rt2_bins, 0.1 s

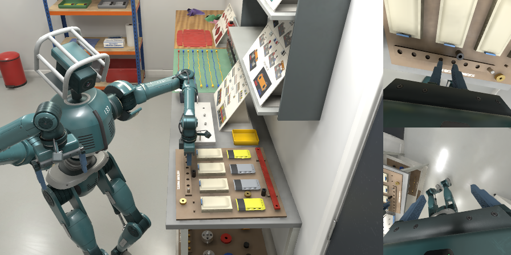R 349 -305 402, 0 0 -100, -30 -95 0, 110. L 368 286 78, 0 0 -100, 61 -79 0, 23. Base. Camera 1092 -704 1094, -48 67 -56, 81 59 1

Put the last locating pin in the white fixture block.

0 128 128 128 128 128 128 0 138 113 127 128 128 128 201 128 128 128
